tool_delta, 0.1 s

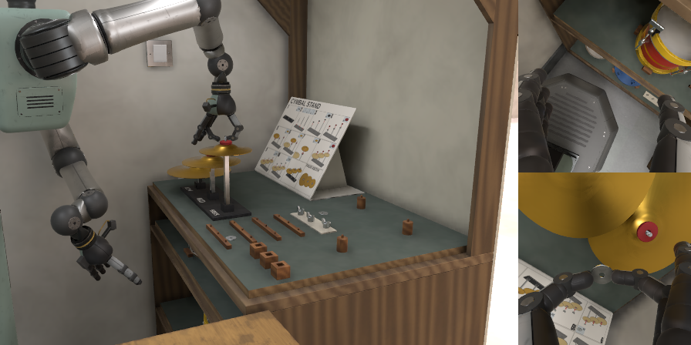R -116 277 1529, 0 100 0, -93 0 37, 18, tips 0 -21 129, 23 85 142, 0 15 130, -23 91 139. L -395 604 1281, 37 83 42, 81 -6 -58, 126, tips 0 76 145, 23 -74 147, 0 -74 147, -23 -74 147. Base. Camera 1254, 0 24 97, 100 1 0

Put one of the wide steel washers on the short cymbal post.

R502505501500500497485t500504498i500501499m500494497r500501500 L500500500 B500500500
